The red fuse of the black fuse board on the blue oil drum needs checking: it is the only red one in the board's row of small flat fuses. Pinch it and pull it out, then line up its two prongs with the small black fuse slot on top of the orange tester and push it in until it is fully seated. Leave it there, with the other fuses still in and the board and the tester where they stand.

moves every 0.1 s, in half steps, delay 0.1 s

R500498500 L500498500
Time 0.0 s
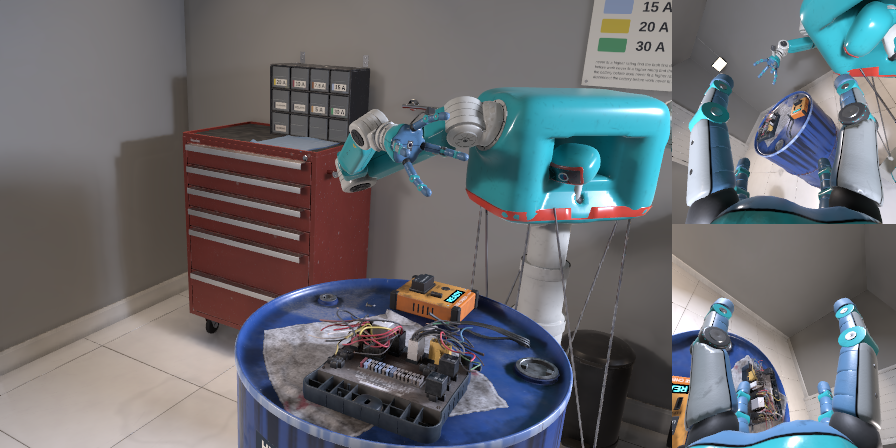C518 R547555528553507416417487447126t500427623i572500623m500572623r428500623e514588635 L690552530401510514514496599126t500573623i573500623m500427623r427500623e757589580

Ri502500499r498500499
Ri509500496r491500496
Ri512500494r488500494
Ri520500487r480500487
hold
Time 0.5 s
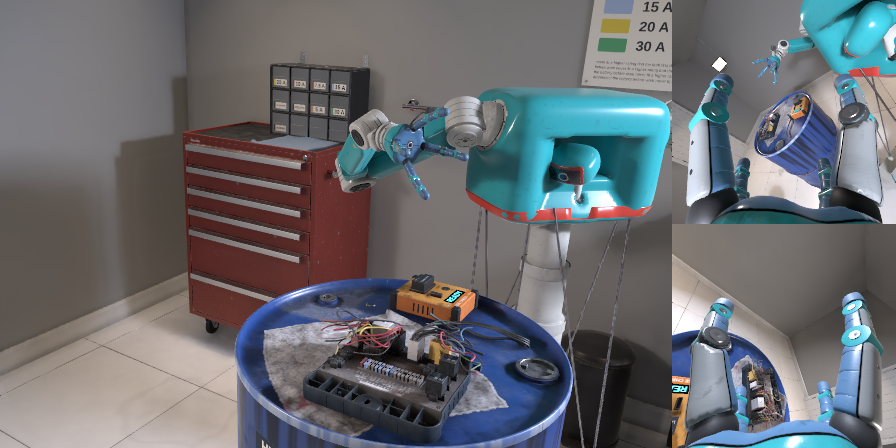C518 R547555528553507416417487447126t500427623i580500620m500572623r420500620e514588635 L690552530402510514514496599126t500573623i573500623m500427623r427500623e757589580

Ri511500492r489500492
hold
Ri502500498r498500498
hold
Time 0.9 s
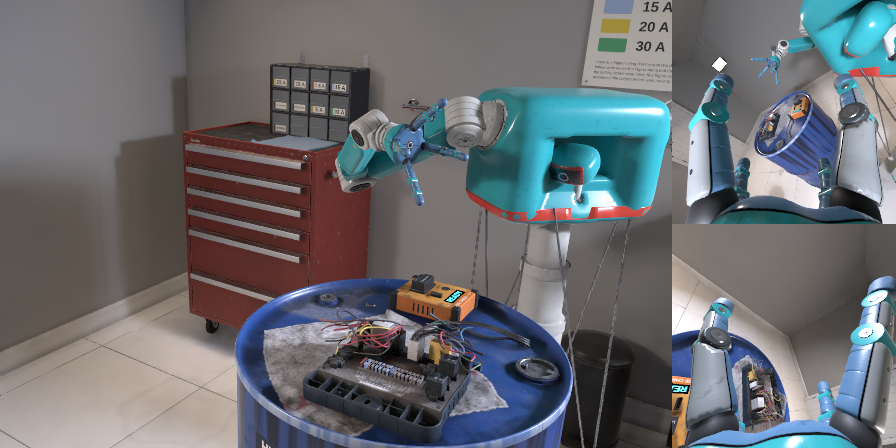C518 R547555528553507416417487447126t500427623i596500609m500572623r404500609e514588635 L690552530402510514514496599126t500573623i573500623m500427623r427500623e757589580

Ri501500499r499500499
R497496497499502499500i502500498r498500498
R494496491i502500498r498500498
R492496486496504499500i503500497r497500497
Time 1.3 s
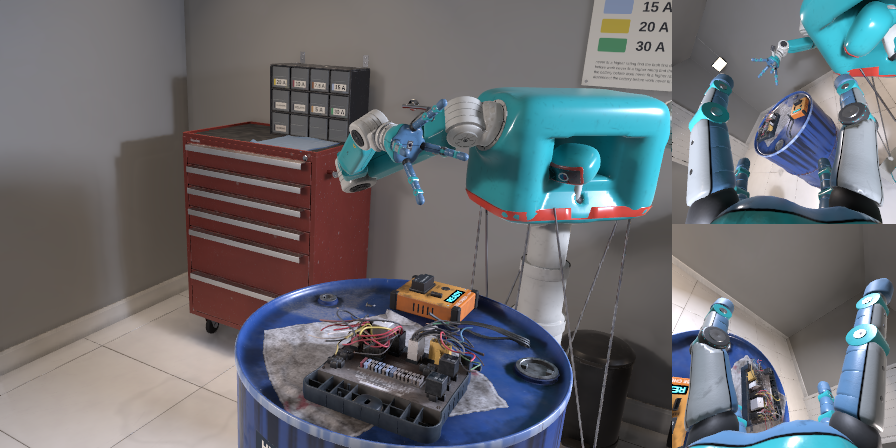C518 R546554527552506415416487447126t500427623i594500611m500572623r406500611e514588635 L690552530402510514514496599126t500573623i573500623m500427623r427500623e757589580

R489494477494508497500i502500498r498500498
R486492472492510497500
R485490467490510496500
R482490462487512496500i502500498r498500498e496512470
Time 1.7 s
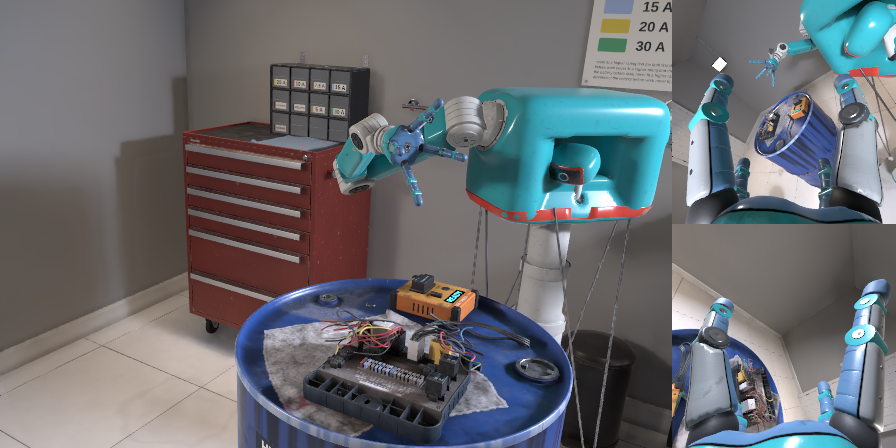C518 R544553522549502413414486452126t500427623i593500611m500572623r407500611e513588632 L690552530402510514514496599126t500573623i573500623m500427623r427500623e757589580

R482488456486512497500e495516463
R482486453484512496500
R485482450482514496500i502500498r498500498
R486478449479514496500e492506458
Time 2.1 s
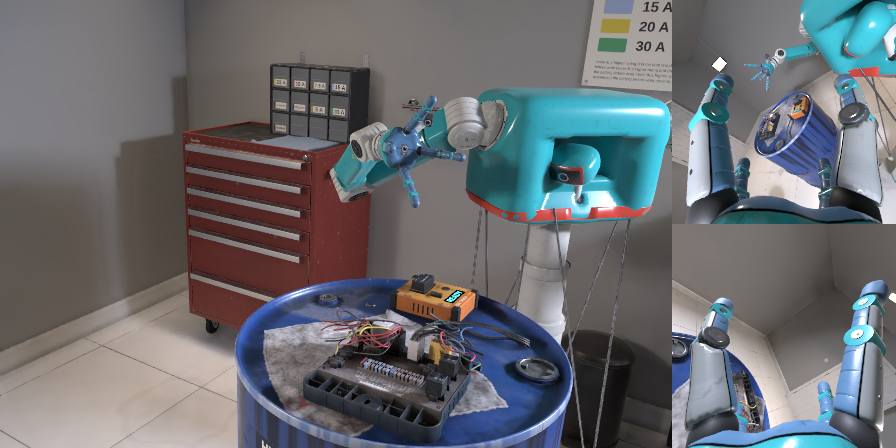C518 R540550511540489409409484462126t500427623i592500612m500572623r408500612e511591624 L690552530401510514514496599126t500573623i573500623m500427623r427500623e757589580

R492476449476512498500i502500498r498500498e492506452
R498474449475510500500i502500498r498500498e493506448
R505470451470508501500e493506445
R514466455466506503500e493502442
